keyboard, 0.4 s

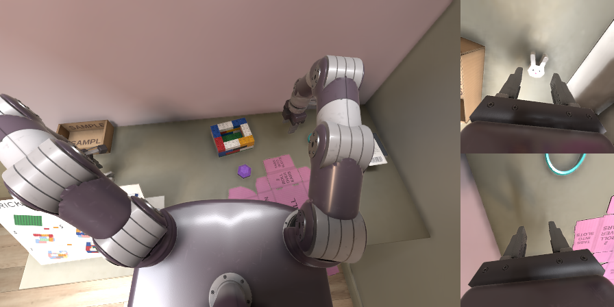R 255 775 529, 0 100 0, 29 0 -96, 46. L -514 782 305, 0 100 0, 32 0 -95, 58. Base. Head 0 63. Camera 844, 0 89 45, 100 0 0

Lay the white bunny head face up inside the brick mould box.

L> a1 f3 w1
